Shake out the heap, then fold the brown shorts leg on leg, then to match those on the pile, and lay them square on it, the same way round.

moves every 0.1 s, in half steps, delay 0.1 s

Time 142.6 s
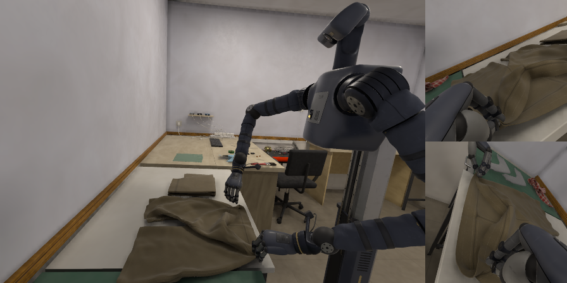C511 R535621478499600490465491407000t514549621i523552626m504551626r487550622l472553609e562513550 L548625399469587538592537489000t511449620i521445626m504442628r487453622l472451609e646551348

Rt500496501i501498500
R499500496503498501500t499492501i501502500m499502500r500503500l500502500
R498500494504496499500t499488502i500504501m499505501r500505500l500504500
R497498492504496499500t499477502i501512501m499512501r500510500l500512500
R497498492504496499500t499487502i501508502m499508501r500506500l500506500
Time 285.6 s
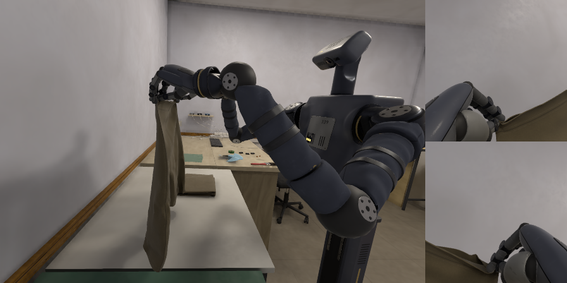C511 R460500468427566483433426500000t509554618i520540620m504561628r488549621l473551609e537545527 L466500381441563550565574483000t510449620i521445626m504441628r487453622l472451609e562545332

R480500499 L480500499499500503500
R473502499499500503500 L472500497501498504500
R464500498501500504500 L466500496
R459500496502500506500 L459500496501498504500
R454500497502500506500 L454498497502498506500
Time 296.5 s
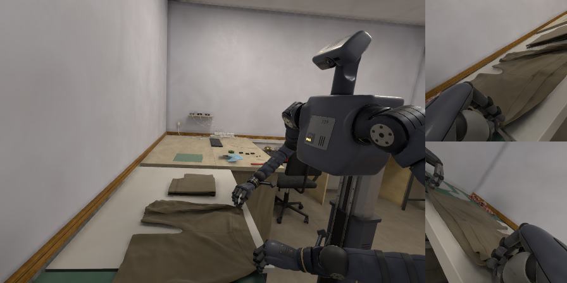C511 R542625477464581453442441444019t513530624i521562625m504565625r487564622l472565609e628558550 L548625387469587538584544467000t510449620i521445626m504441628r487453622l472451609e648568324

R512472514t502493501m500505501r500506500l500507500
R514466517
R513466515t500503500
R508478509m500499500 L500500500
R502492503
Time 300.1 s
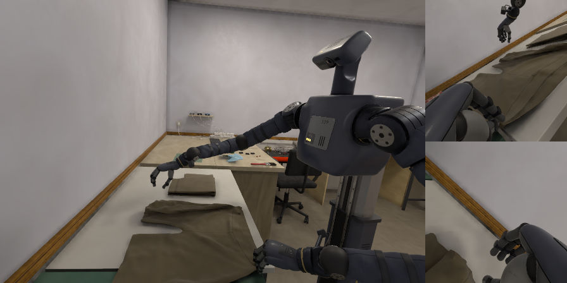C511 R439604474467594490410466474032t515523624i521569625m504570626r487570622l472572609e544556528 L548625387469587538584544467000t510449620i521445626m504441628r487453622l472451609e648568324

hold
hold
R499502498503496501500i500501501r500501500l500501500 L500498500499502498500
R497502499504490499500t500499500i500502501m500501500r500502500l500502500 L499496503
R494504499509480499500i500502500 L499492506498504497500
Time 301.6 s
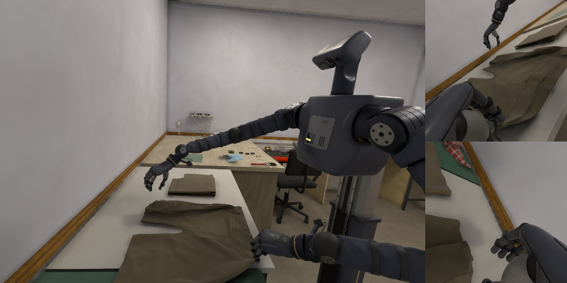C511 R435607474474596496434479428041t515519624i521574626m504575626r487576622l472578609e534545522 L547620391477591536582538456000t510449620i521445626m504441628r487453622l472451609e645570325

hold
R500500500
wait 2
R501500504 L499500503 B500500501
R502500506 B500500502
R502500506500502500500 L499500503500502500500 B500500504
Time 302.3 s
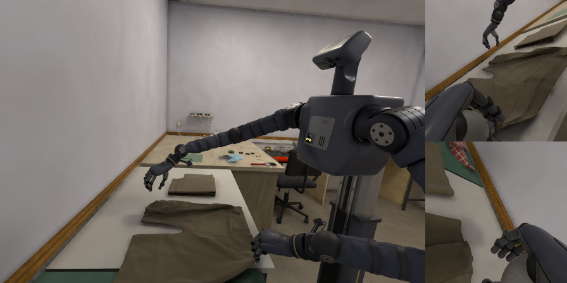C511 R435608474473596496436479426041t515519624i521574626m504575626r487576622l472578609e534545522 L547620391478591536582537456000t510449620i521445626m504441628r487453622l472451609e645571325

R502500506 L498500504 B500500507
R501500509 L498500504 B500500509
R503500512500502500500 L498500504500502500500 B500500510
R506500520500504500500 L496498508500504500500 B500500512
R506500527500504500500 L495500511500504500500 B500500513
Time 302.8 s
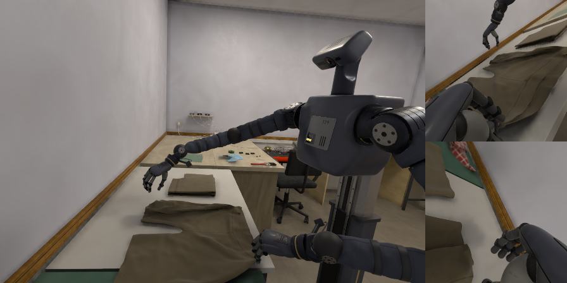C511 R435608471473596496436479426041t515519624i521574626m504575626r487576622l472578609e532545521 L547620390477591536582538457000t510449620i521445626m504441628r487453622l472451609e647571325

R506498530500504500500 L493500512500504500500 B500500515
R505498533500504500500e509490523 L493500514500504500500 B500500516
R508500536500506500500 L491500516500506500500 B500500518
R508500540500506500500 L490500517500506500500 B500500519
R509500545500506500500 L491500518500506500500 B500500520
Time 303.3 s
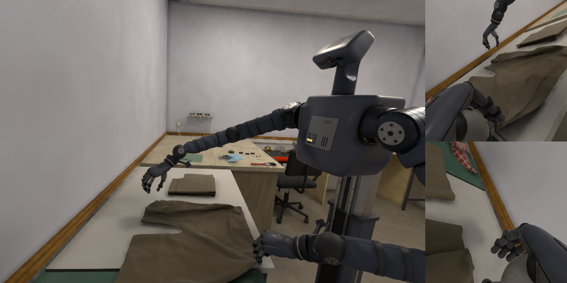C511 R434608469473596496437479425041t515519624i521574626m504575626r487576622l472578609e529544522 L548620389477591535583538458000t510449620i521444626m504441628r487453622l472451609e650573328

R509498549500508500500 L489498520500508500500 B500500521
R512500553500508500500 L487498521500508500500 B500500521
R510500554500508500500 L486498522500508500500 B500500522
R511500555500508500500 L487500523500508500500 B500500523
R510500558500508500500 L487500523500508500500 B500500524
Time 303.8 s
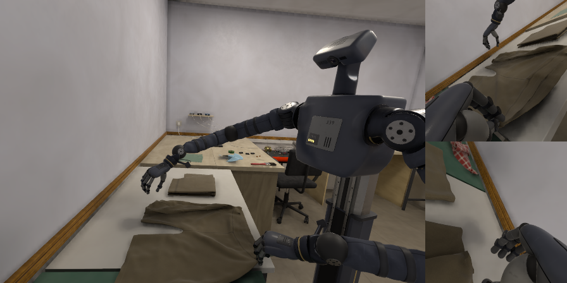C511 R434608467473596495438479424041t515519624i521574626m504575626r487576622l472578609e527542523 L548620388476591535583538459000t510449620i521444626m504441628r487453622l472451609e652576330

R510500558500508500500 L487500523500508500500 B500500524
R512500560499510498500 L487498523500510500500 B500500524
R513498561499510498500 L486498526500510500500 B500500525
R512500564500510500500e519480538 L484498526500510500500 B500500525
R511500563500510500500 L485500525500510500500 B500500524
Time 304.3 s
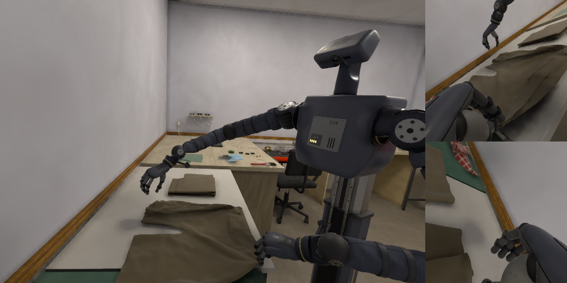C511 R434608465474596495438479424041t515519624i521574626m504575626r487576622l472578609e525539524 L549620388476591535583538459000t510449620i521444626m504441628r487453622l472451609e654579334

R512500564500510500500 L485500525500508500500 B500500523
R514500563500508500500 L485500527500508500500 B500500523
R511498563500508500500 L485500525500510500500 B500500523
R510498561500508500500 L485498525500510500500 B500500522
R510500558502510499500 L487498523500508500500 B500500522
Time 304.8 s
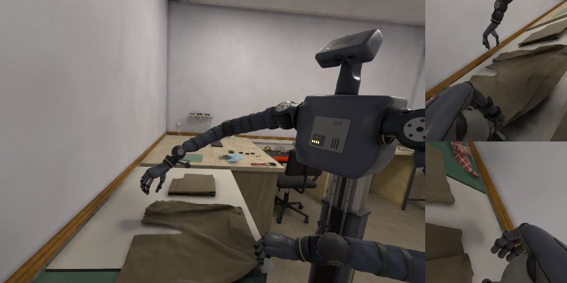C511 R434607466473596495439479424041t515519624i521574626m504575626r487576622l472578609e523535525 L549620388476591535583538459000t510449620i521444626m504441628r487453622l472451609e655581337

R511500555500510500500 L487500523500508500500 B500500521
R511500555500508500500 L487500523500508500500 B500500519
R511500555500508500500 L487498521500508500500 B500500517
R509500552500508500500 L489500522500508500500 B500500516
R508500548500506500500 L489500520500506500500 B500500515
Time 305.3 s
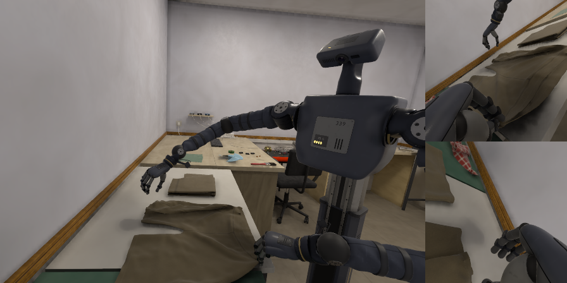C511 R434608467473596495438479425041t515519624i521574626m504575626r487576622l472578609e521530525 L548620388476591535583538459000t510449620i521444626m504441628r487453622l472451609e655583340

R506500542500506500500 L490498517500506500500 B500500514
R507500539500506500500 L491498516500506500500 B500500513
R508498536500506500500 L492500513500506500500 B500500511
R508500533 L492500513500504500500 B500500509
R506500530500504500500 L492500513500504500500 B500500507
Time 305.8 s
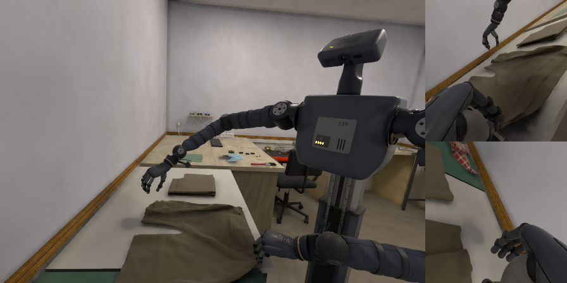C511 R434608469473596495437479425041t515519624i521574626m504575626r487576622l472578609e521527525 L548620389477591535583538458000t510449620i521444626m504441628r487453622l472451609e655584342

R505500525500504500500 L495500511500504500500 B500500505
R503500519 L496498508 B500500503
R503500515502502499500 L497500507500502500500
R503498512 L499500506
R501498509500502500500 L498500504500502500500
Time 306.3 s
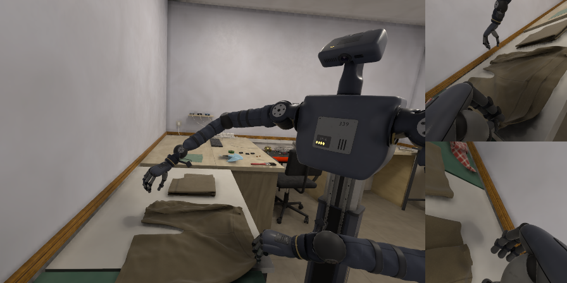C511 R435608472473596496436480426041t515519624i521574626m504575626r487576622l472578609e521525526 L547620390477591535582537457000t510449620i521444626m504441628r487453622l472451609e654584343

hold
hold
hold
R500498500
L500498500
Re501502504 Le501512497
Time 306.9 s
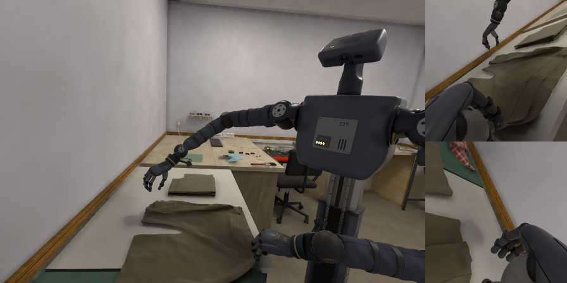C511 R435607473473596496436479426041t515519624i521574626m504575626r487576622l472578609e521525526 L547620390477591536582538456000t510449620i521444626m504441628r487453622l472451609e653584343

Re502506506 Le499520496
Re503508508 Le499526496
R500496500e503508508 Le498528494
Re504512509 Le497532492
Re506514508 Le496536493
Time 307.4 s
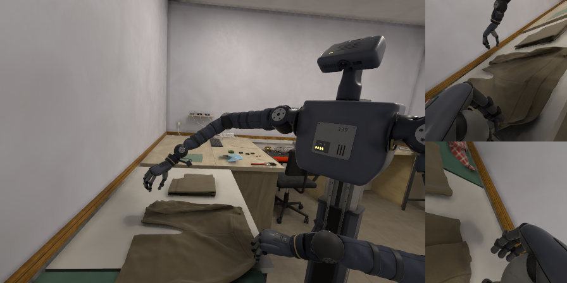C511 R435607473473596496436479426041t515519624i521574626m504575626r487576622l472578609e522527528 L547620391477591535582538456000t510449620i521444626m504441628r487453622l472451609e653591342

Re506518508 Le496538493
Re507518510 Le493538493
Re507520507 Le493536493
Re507520507 Le493534493
Re506518505 Le493532493
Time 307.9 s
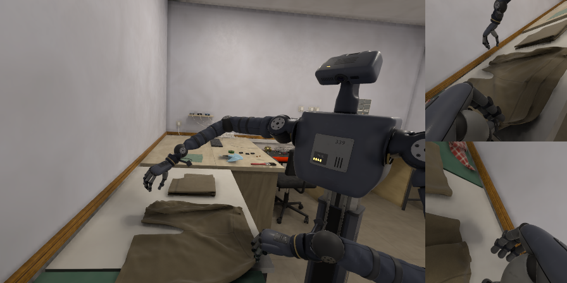C511 R435607473473596496436479426041t515519624i521574626m504575626r487576622l472578609e524532530 L547620391477591536582537456000t510449620i521444626m504441628r487453622l472451609e651601340

R500500500e506516505 Le493528493
Re505516504 L500500500e494522495
R500502500e504512502 Le495516496
Re501508502
hold
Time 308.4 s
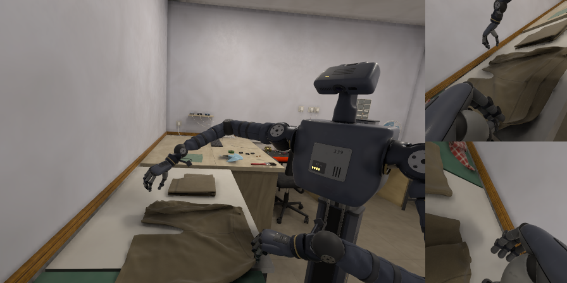C511 R435607473473596496436479426041t515519624i521574626m504575626r487576622l472578609e525536531 L547620390477591535582537456000t510449620i521444626m504441628r487453622l472451609e650607339

hold
hold
hold
R502500499500498500500
R502502499503494501500r500499500
R503502501506490501500
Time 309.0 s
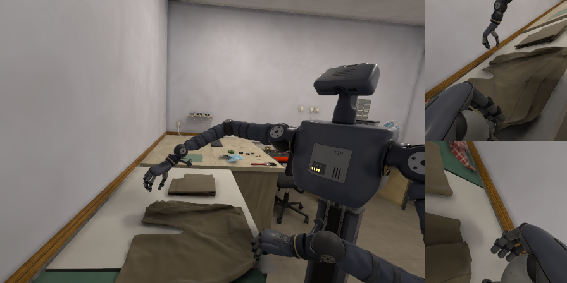C511 R435608473473596496437480425041t515519624i521574626m504575626r487576622l472578609e525536531 L547620390477591536582538456000t510449620i521444626m504441628r487453622l472451609e650607339

R504504499506484501500t500501500m500499500l500499500
R506508498506480501500
R508510497508476502500i500499500r500499500
R506512498508474502500t500501500
R506514498508474502500m500499500l501499500
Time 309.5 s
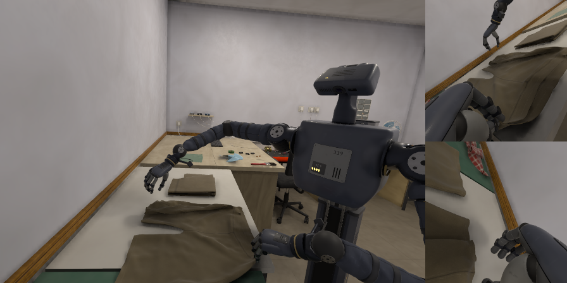C511 R437610472472596498453485413040t515519624i521574626m504574626r487574622l472577609e524538530 L547620391477591536582538456000t510449620i521444626m504441628r487453622l472451609e650607339

R506516498510474500500t500501500
R506518498510476500500i500499500r500499500
R503520498508476502500t500501500l500499500
R503520498508474502500m500499500
R503520498508474502500t500501500
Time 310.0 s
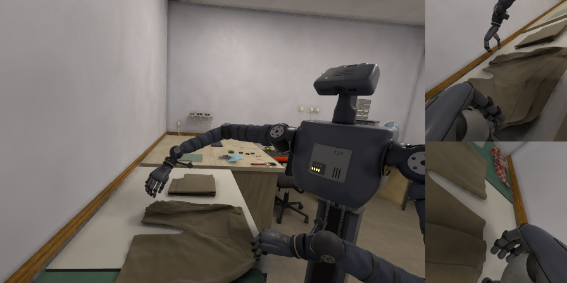C511 R438614472472596499473491404038t515520624i521573626m504573626r487573622l473576609e522542527 L547620391477591536582538456000t510449620i521444626m504441628r487453622l472451609e650607339

R502520499508476502500
R502522499508478502500
R502524499508480502500
R502526499506486501500
R500528500502490503500
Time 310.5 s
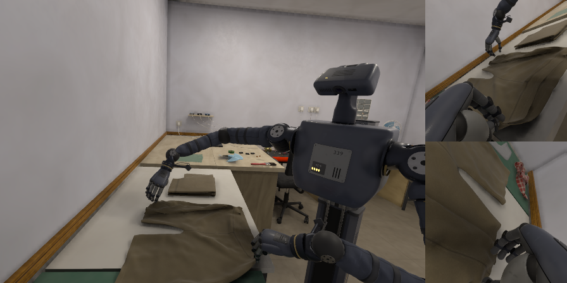C511 R438620472470596500494498400037t515521624i521573626m504572626r487573622l473575609e519548524 L547620390477591536582538456000t510449620i521444626m504441628r487453622l472451609e650607339

R500528500501492502500
R500524500501492502500
R502518499
R500512500501498502500
hold
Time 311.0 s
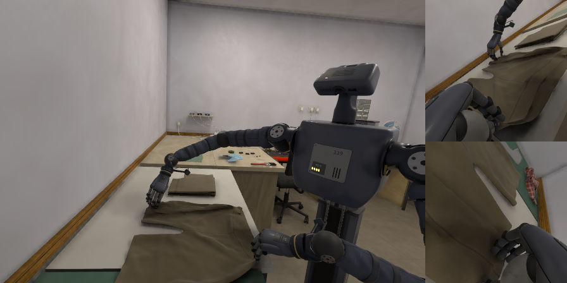C511 R438627472469595499501499400037t515521624i521573626m504572626r487573622l473575609e518552522 L547620390477591536582538456000t510449620i521444626m504441628r487453622l472451609e650607339

hold
hold
R500502500t500503499i500497499m500499499r500493500l500493500
R500504500t501511498i499493499m500496499
R500506500t502523494i499487497m500493498
R500506500t503532488i499482495m500491497
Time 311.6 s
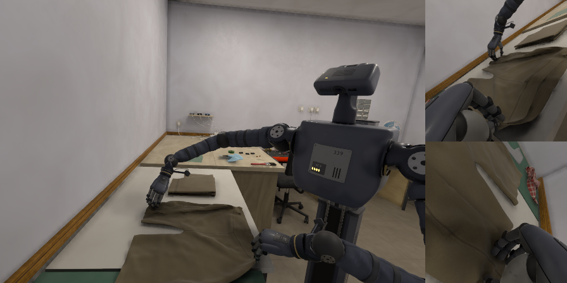C511 R438628472469595499501500400015t516536621i520564624m504567624r487567622l473569609e518552521 L547620390477591536582538456000t510449620i521444626m504441628r487453622l472451609e650607339

Rt503527489i500485495m500491497r500497500l500497500
Rt501511496i500492498m500494499r500496500l500496500
Rt500504500i500494499r500495500l500495500
Rt500503500m500498501r500495500l500495500
Rt500506498i500492498m500497500r500496500l500496500
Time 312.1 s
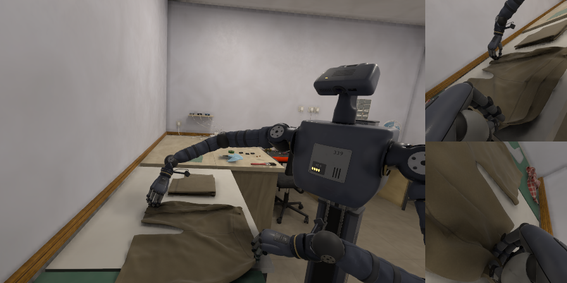C511 R438628472469595499501500400000t517546619i521560624m504560623r487561622l472563609e518552521 L547620390477591536582538456000t510449620i521444626m504441628r487453622l472451609e650607339

Rt501510497i500489497m500495500r500496500l500496500
Rt501513495i499487496m500494499
Rt502517492i499485495m500494498r500498500l500498500
Rt502519490i499482493m500493497r500497500l500497500
Rt502520490m500493498
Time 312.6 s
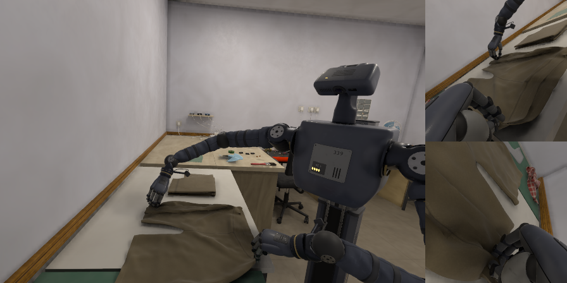C511 R438628472469595499501500400000t517546620i521560625m504557623r487557622l472559609e518552521 L547620390477591536582538456000t510449620i521444626m504441628r487453622l472451609e650607339

Ri499481493r500497500
Rt502520489m501494498l500498500
Rt502521488i499479492m501494497r500498500l500498500
Rm501494498r500498500l500497500
Rt502522488
Rm500494498r500498500
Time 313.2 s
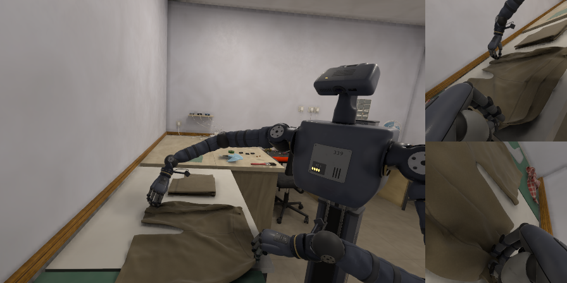C511 R438628472468595499501500400000t518547620i524559625m505554623r487553622l472555609e518552521 L547620390477591536582538456000t510449620i521444626m504441628r487453622l472451609e650607339

Rt501523488i495480492m500493497l500499500
hold
Ri496479491r500499500l500499500
Rt503523487i499477491m500493497
Rr500499500l500499500
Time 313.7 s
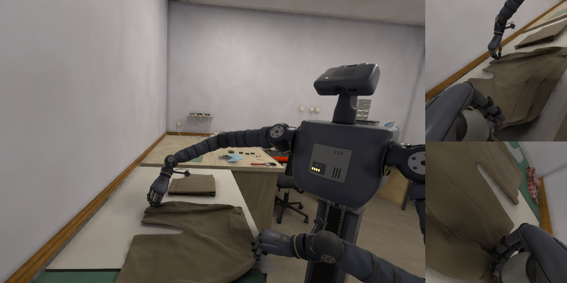C511 R438628472469595499501500400000t517547620i523559626m504553624r487551622l472553609e518552521 L547620390477591536582538456000t510449620i521444626m504441628r487453622l472451609e650607339

Rm501492497
Rt502524487r500498500l500499500
Rl500499500
Rm500492496
Rm500491496l500499500
R501496502t502524486i493478490
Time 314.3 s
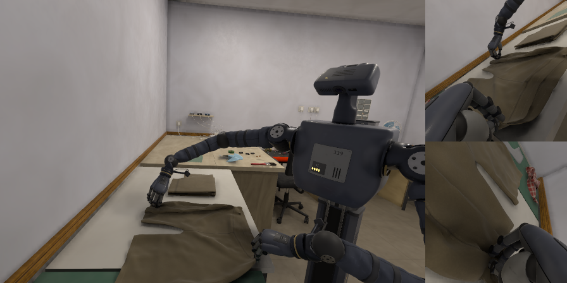C511 R438628472468595499501500400000t517548621i526557626m503553624r487549622l472552609e518552521 L547620390477591536582538456000t510449620i521444626m504441628r487453622l472451609e650607339

R501490504499500498500
R500480507494500499500t503525486r500499500l501499500
R498472511493500500500
R498470516493500500500m501491496
R500472517491500501500
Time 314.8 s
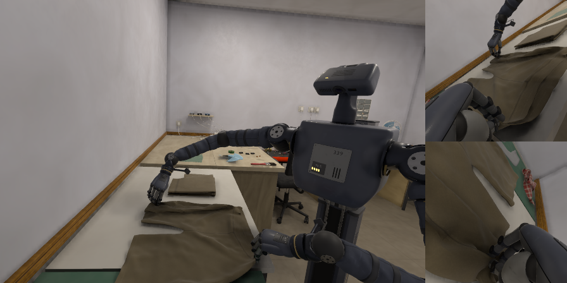C511 R438623473469595496501496400000t517549621i525557626m503553625r487548622l473550609e519550523 L547620391477591536582538456000t510449620i521444626m504441628r487453622l472451609e650607339

R499476520488502501500
R498478526487502499500i494477490
R499480527486502500500
R499482530486502500500l500499500
R498484533486502500500
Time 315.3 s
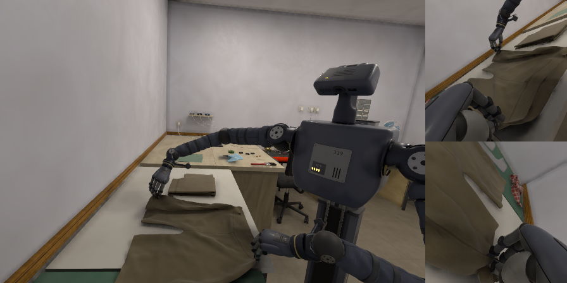C511 R438617479468594485499484401000t516548621i525557627m503552625r487548622l473550609e521547526 L547620391477591536582538456000t510449620i521444626m504441628r487453622l472451609e650607339

R498488533487502499500m502491495
R498492526490502500500
R498496516
R500500507i494477490
R501500502500502500500
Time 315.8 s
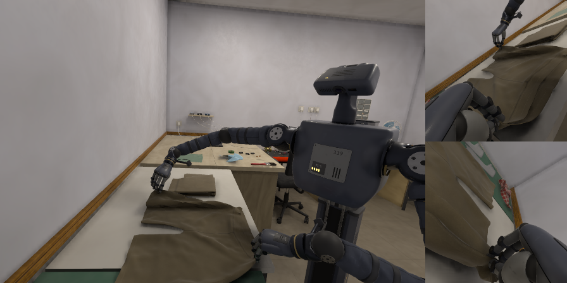C511 R437615486468592478498476403000t517548621i525557627m504552625r487548622l473549609e522547527 L547620391477591536582538456000t510449620i521444626m504441628r487453622l472451609e650607339

hold
R500500500500500500500
hold
hold
hold
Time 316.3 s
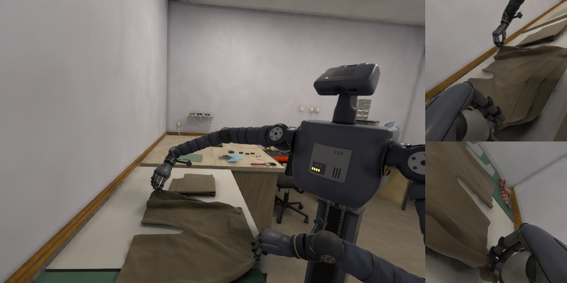C511 R437615486468592478497476403000t516548621i524557627m504552625r487548622l473549609e522546527 L547620391477591536582538456000t510449620i521444626m504441628r487453622l472451609e650607339

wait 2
R501500504
R500500510497502499500
R500502517497506499500
R499504523497510499500
R499506527497510499500
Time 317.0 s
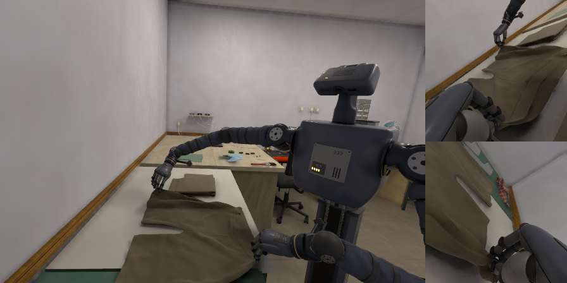C511 R437615490468592478492474404000t516548621i524557627m504552625r487548622l473549609e522546528 L547620391477591536582538456000t510449620i521444626m504441628r487453622l472451609e650607339

R499508527494510499500
R500510524494510499500
R500512524497510499500
R499512523497510499500
R500514522497510499500
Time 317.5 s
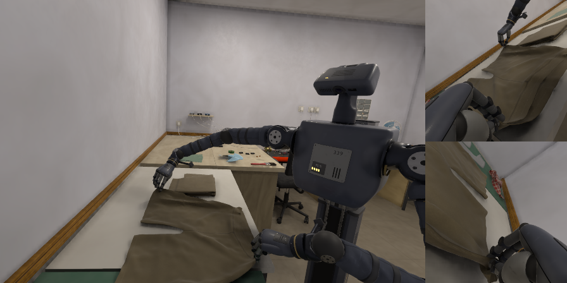C511 R437618496466591477484470406000t516548621i524557627m504552625r487548622l473549609e524549529 L547620391477591536582538456000t510449620i521444626m504441628r487453622l472451609e650607339

R500516522499510498500
R499518520499512498500
R500522517497510499500
R503522515499508498500
R501516512500506500500
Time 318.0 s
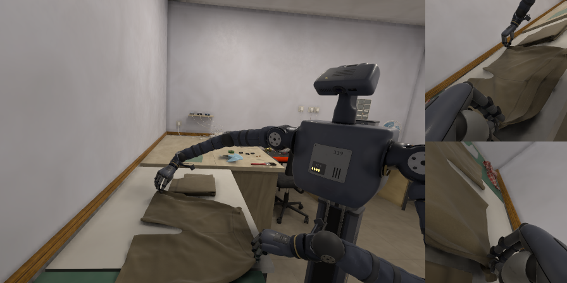C511 R437623501465591479475469408000t516548621i524557627m504552625r487548622l473549609e526553530 L547620391477591536582538456000t510449620i521444626m504441628r487453622l472451609e650607339

R500510507500506500500e509514503
hold
hold
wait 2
R500500500
hold
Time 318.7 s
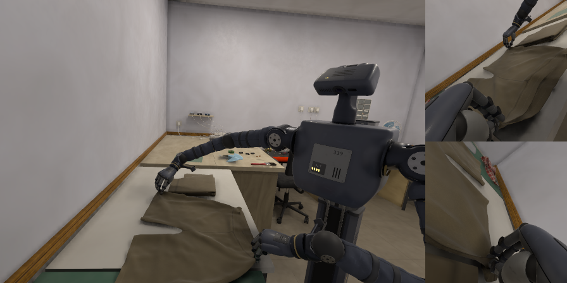C511 R437625502465591479473469409000t516548621i524557627m504552625r487548622l473549609e528555530 L547620390477591536582538456000t510449620i521444626m504441628r487453622l472451609e650607339

R500506500
R500512500
R501510502t502517491i496482492m500495496r500502500l499503500
R502504506t500501499i497492496m500501499r500507500l499507500e504514499
R503500508t499482503i498507499m500512500r500516500l499515501e506512501
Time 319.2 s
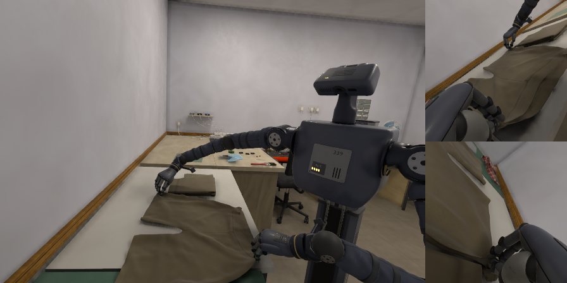C511 R437626503465591479473469409000t516548621i523558627m504553625r487550622l472552609e528557529 L547620390477591536582538456000t510449620i521444626m504441628r487453622l472451609e650607339

R504500509t499486504i498500499m500505501r500508500l500507500e506508501
R503498508t499477503i498508499m501513500r500510500l500510500e504504502
R503496505t500492501i499503500m500504500r500504500l501505499e505502504
R506486505t500491500i500508500m500508500r500509500l500508500e507492510
R509476506t500497500l500507500e510480515
